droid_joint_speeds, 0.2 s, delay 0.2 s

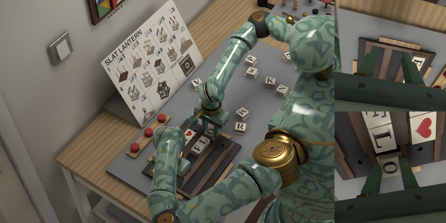R joints 91 8 -108 97 106 -87 28, 399 15 52, 0 -1 -100, 100 0 0, 33. L joints 80 70 -84 130 110 -103 1, 368 290 122, 0 -1 -100, 100 -1 0, 44. Torso joints 318. Base. Camera -166 949 1457, 41 -50 -76, -81 -58 -5

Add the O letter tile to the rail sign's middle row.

[-0.03, -0.30, 0.03, -0.29, 0.07, -0.03, 0.01, 1.00, 0.00, 0.00, 0.00, 0.00, 0.00, 0.00, 0.00, 0.60, 0.000, 0.000, 0.000, 0.00]
